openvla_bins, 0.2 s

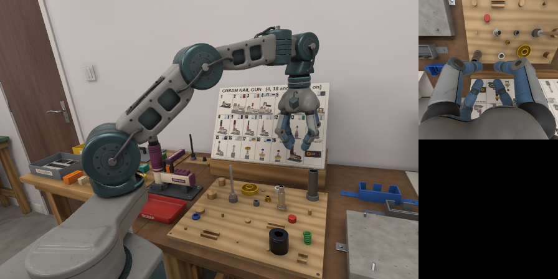R 262 6 714, 10 95 31, -32 -27 91, 39, tips 0 -29 158, 30 0 157, 0 29 158, -29 0 158. Base. Camera 446, -11 -94 -31

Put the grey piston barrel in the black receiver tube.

151 142 125 128 128 128 63 128 128 128 128 128 128 128 128 128 128 128 128 128 128 128
